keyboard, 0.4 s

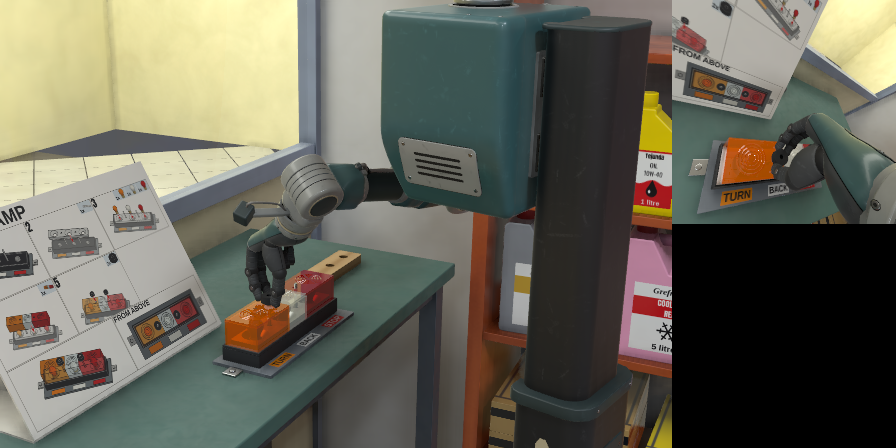R -104 547 1350, 0 100 0, -56 0 83, 18, tips 15 28 124, 24 62 125, 6 61 125, -10 43 56, -22 42 51. Base. Camera 636, 0 30 95, 100 0 0

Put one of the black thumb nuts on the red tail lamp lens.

> d1 e1 z6 thumb -1 -9 1 index 1 6 1 middle 0 6 1
